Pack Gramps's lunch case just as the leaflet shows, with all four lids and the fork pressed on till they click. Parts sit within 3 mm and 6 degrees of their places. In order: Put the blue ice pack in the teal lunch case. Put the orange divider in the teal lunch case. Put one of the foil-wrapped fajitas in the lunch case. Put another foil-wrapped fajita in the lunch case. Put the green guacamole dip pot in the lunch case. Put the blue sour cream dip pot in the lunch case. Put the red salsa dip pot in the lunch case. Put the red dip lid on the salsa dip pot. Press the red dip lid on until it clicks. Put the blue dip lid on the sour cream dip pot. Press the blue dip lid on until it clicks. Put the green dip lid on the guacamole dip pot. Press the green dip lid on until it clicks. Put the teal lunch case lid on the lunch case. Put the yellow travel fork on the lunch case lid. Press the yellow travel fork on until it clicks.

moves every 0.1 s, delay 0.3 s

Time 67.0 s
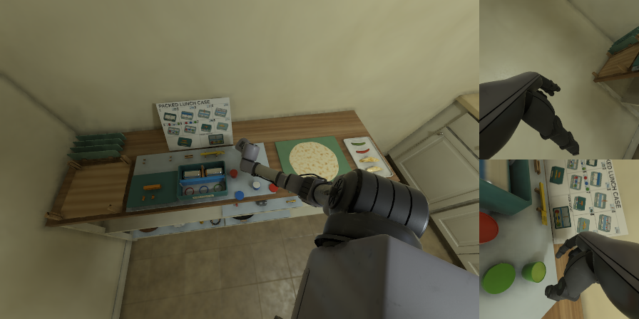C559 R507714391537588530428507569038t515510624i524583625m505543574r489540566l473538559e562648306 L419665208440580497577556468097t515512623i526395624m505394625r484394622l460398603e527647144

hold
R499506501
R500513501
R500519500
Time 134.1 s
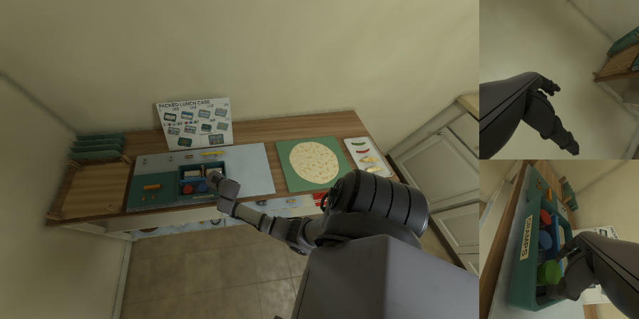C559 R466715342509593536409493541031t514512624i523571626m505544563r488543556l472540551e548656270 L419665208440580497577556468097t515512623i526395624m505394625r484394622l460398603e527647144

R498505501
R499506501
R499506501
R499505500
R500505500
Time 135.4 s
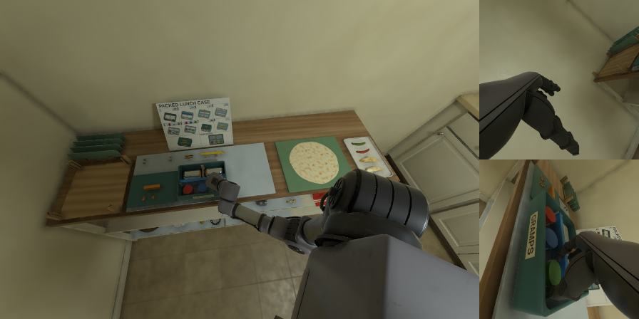C559 R465719343508592537409492540031t512512624i523571626m505545563r488543556l472540551e547656271 L419665208440580497577556468097t515512623i526395624m505394625r484394622l460398603e527647144

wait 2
R502500500
R503500500500501500500
R501500501t504513499
hold
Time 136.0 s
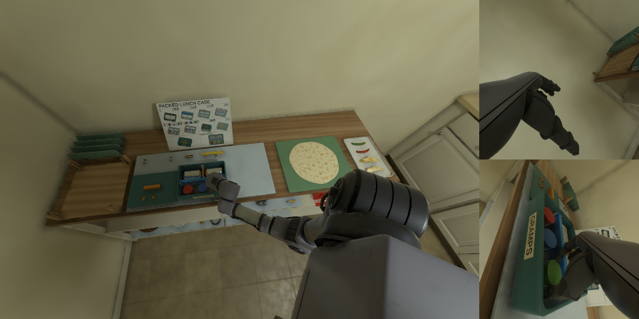C559 R465719343508593537409492540031t512512624i523571626m505545563r488543556l472540551e547656271 L419665208440580497577556468097t515512623i526395624m505394625r484394622l460398603e527647144

R497500501
R497501500
R497501499
R499501498
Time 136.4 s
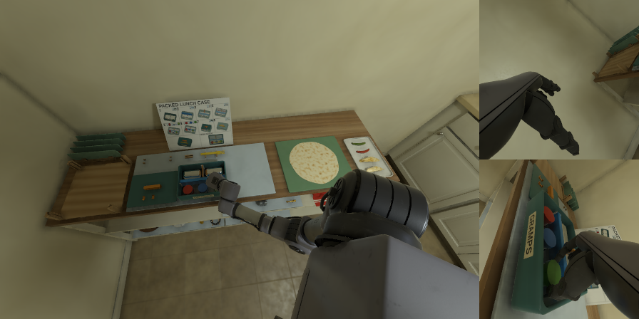C559 R466719343508593537409492540032t514512624i523571626m505545563r488543556l472540551e547656271 L419665208440580497577556468097t515512623i526395624m505394625r484394622l460398603e527647144

R500500497
R502500497
R503500499
R503500501t501514499i499488497
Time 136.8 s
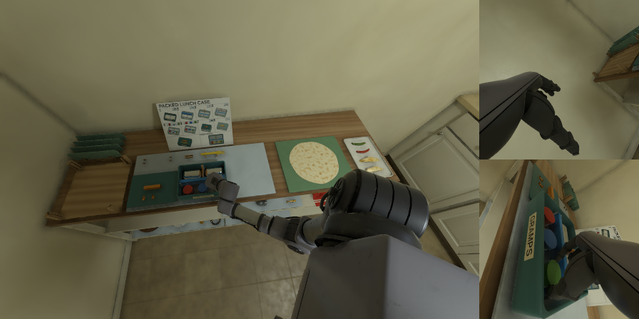C559 R465719343508593537409492541032t514511624i523571626m505545563r488543556l472540551e546656271 L419665208440580497577556468097t515512623i526395624m505394625r484394622l460398603e527647144

R502500502
R501501502
R499502501
R498502500
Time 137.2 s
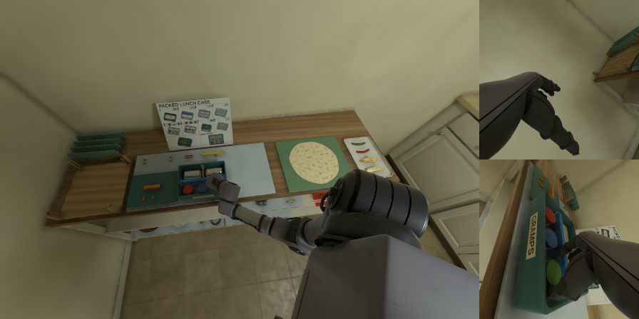C559 R466719342508593537409492541032t514511624i523571626m505545563r488543556l472540551e547656270 L419665208440580497577556468097t515512623i526395624m505394625r484394622l460398603e527647144

R498502500
R499502500
hold
hold
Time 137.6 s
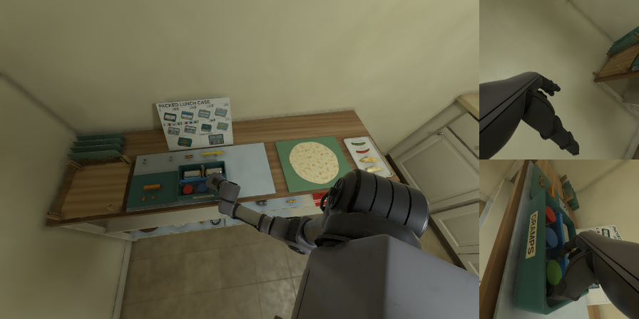C559 R466720342508593537409492541031t513512624i523571626m505545563r488543556l472540551e547656271 L419665208440580497577556468097t515512623i526395624m505394625r484394622l460398603e527647144

Rt502509499i500492498
Rt501502500i500498500
R500500500t500499500i500501500
hold
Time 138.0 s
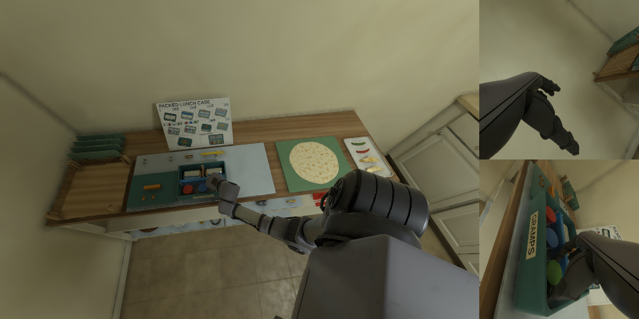C559 R465720342508592537409492540032t513511624i523571626m505545563r488543556l472540551e547656271 L419665208440580497577556468097t515512623i526395624m505394625r484394622l460398603e527647144

Rt500499500i500501500
Ri500501500
R500499500t500497500i500504500
R500497500t501496500i501507500m500499504r500499504l500499503
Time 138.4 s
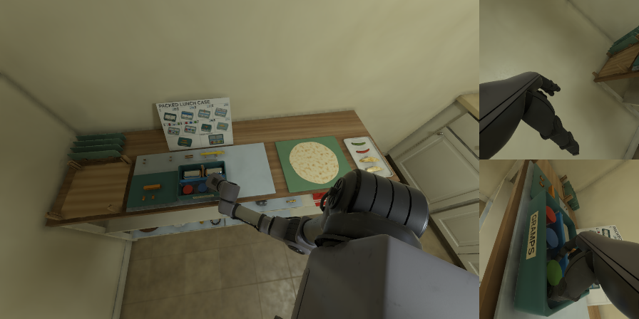C559 R465720342508593537409492541034t513510624i523573626m505545563r488543556l472540551e547656271 L419665208440580497577556468097t515512623i526395624m505394625r484394622l460398603e527647144

R500495500t502498500i501507500m500498507r500497506l501498505
R500494500t502504500i499494500m500499511r500498510l501498508
R501494500500501501500t501509500i499489500
R502494500500503501500t501511500i499488500r500500504
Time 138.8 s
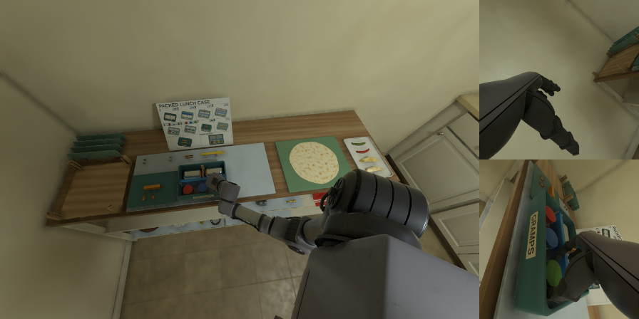C559 R466720342508593537409492541039t513507624i523577626m505545564r488542556l472540552e547656271 L419665208440580497577556468097t515512623i526395624m505394625r484394622l460398603e527647144

R502495500500503502500t500512500i499496500m500500501
R502497499501503502500t500510500i500497500
R502499499501503502500t500506500
R501500499500502501500t500501499i499494498m500500499r500500499l500500499
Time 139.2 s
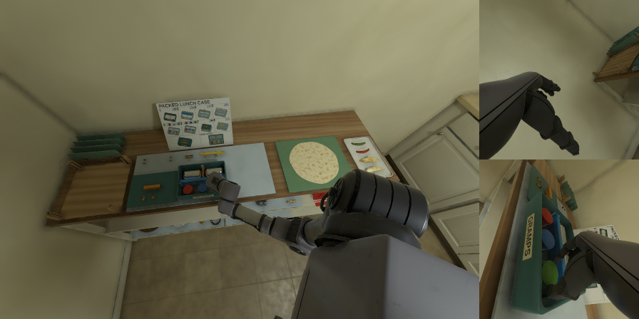C559 R466717342508593537410491542027t515514624i522569626m505544574r489540566l473538559e548656270 L419665208440580497577556468097t515512623i526395624m505394625r484394622l460398603e527647144

R500501500500501500500t500500499i500500499m500499500r500500501l500499500
Rt500503500i500501500m500500501r500500501l500500501
R500502500i500499500m500500499r500500499l500501500
R501503500t500507499i499493498m500500497r500500497l500501498
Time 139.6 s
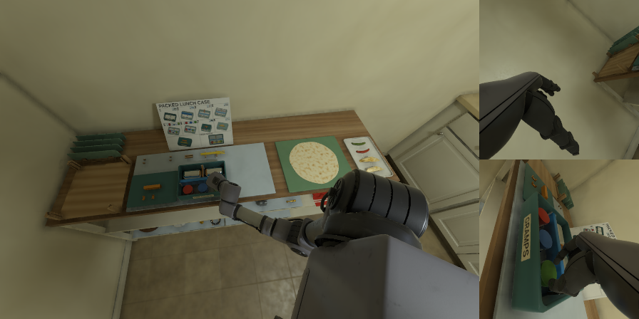C559 R466717342507593537412488546016t515523624i522565626m505544574r489540566l473538559e549656269 L419665208440580497577556468097t515512623i526395624m505394625r484394622l460398603e527647144

R501504500t501510498i499489497
R500504500t500500501i500504501m500500501r500500501l500499501
R499505500
R499506500t501496501
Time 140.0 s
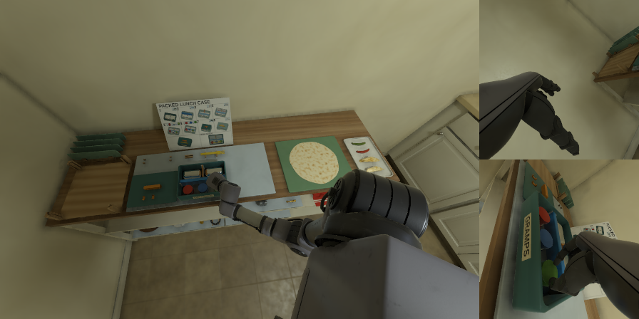C559 R467717342507592537412489546012t515526624i522563625m505543573r489540565l473538559e549656269 L419665208440580497577556468097t515512623i526395624m505394625r484394622l460398603e527647144

R501509500t501497501i500505501
R502510500t502497501i500504501
R501500500t503498501i500505501
R502500500
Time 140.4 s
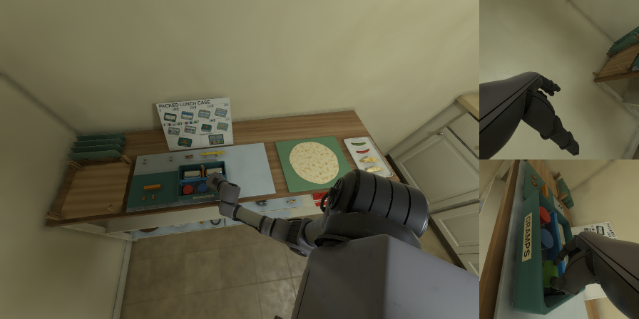C559 R466718342507592538412489546011t513527624i522564625m505543574r489540566l473537560e548656269 L419665208440580497577556468097t515512623i526395624m505394625r484394622l460398603e527647144

Rt504498500i500499500
hold
R501502499t502499500
hold
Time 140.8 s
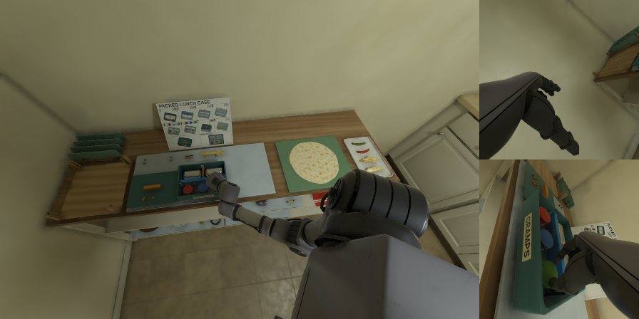C559 R466718342508592537412489546016t515525625i522569626m505543574r489540566l473537560e548656269 L419665208440580497577556468097t515512623i526395624m505394625r484394622l460398603e527647144

hold
Rt502500501
hold
hold
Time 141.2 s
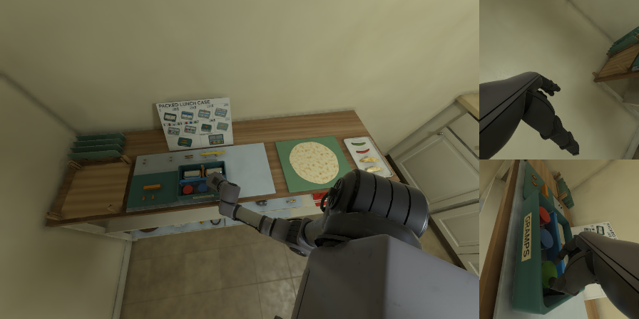C559 R466717342508592537412489546014t515526624i522567626m505543574r489540566l473537560e548656269 L419665208440580497577556468097t515512623i526395624m505394625r484394622l460398603e527647144

Rt501499500
hold
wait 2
R502490499
R502479499t501498500
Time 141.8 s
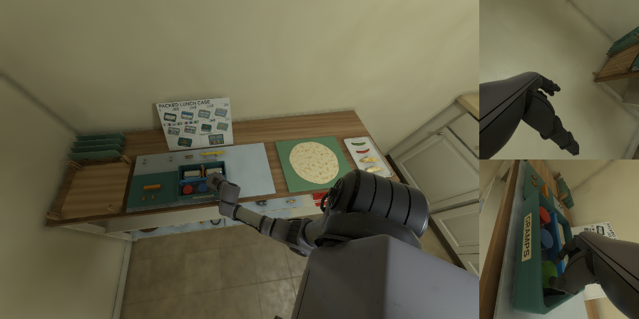C559 R466717342508592537412489546013t515527624i522567626m505543574r489540566l473537560e548656269 L419665208440580497577556468097t515512623i526395624m505394625r484394622l460398603e527647144

R501473500t499500500
R499476501
R499484500
hold
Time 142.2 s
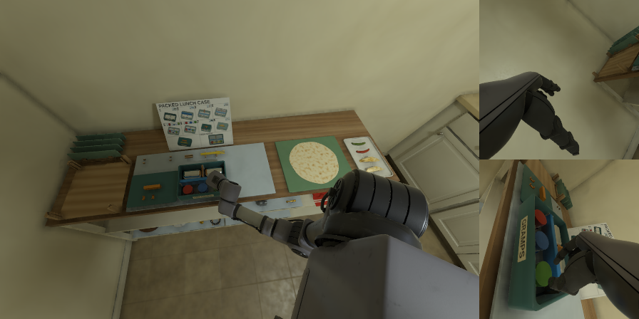C559 R467712342507592537412489546015t516525625i522567626m505543574r489540566l473537560e549656268 L419665208440580497577556468097t515512623i526395624m505394625r484394622l460398603e527647144

hold
hold
hold
B505502502
B515504504
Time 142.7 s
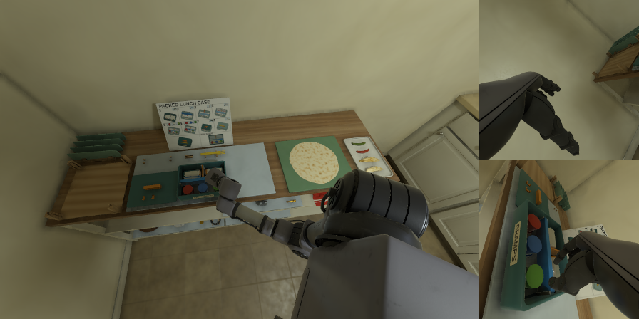C559 R467707342507592537412489546014t515526625i522567626m505543574r489540566l473537560e550656267 L419665208440580497577556468097t515512623i526395624m505394625r484394622l460398603e527647144

B527508507
B537511510
B546514513
B554516515
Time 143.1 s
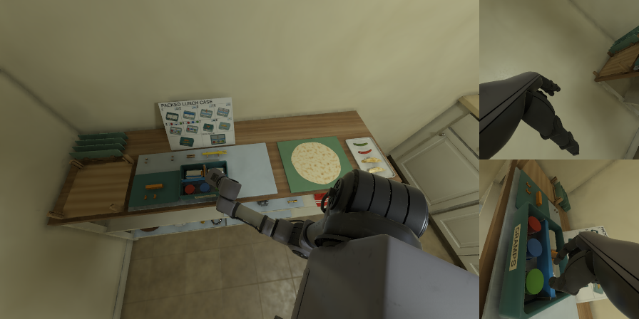C560 R469706336507592537411489544014t515526625i522567626m505543574r489540566l473537560e555655262 L425664200440580496577556470097t515512623i526395624m505394625r484394622l460398603e534645139

B560517517
B563518518
B566520519
B565520518
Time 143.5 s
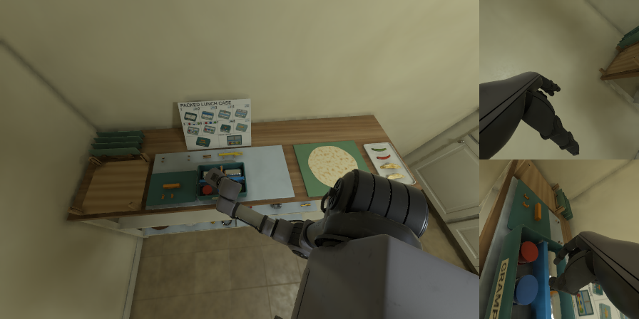C559 R467706343507592537412488546014t515526625i522567626m505543574r489540566l473537560e554655268 L420664209440580497576556468097t515512623i526395624m505394625r484394622l460398603e531646145

B563519518
B558517516
B553516515
B547514513
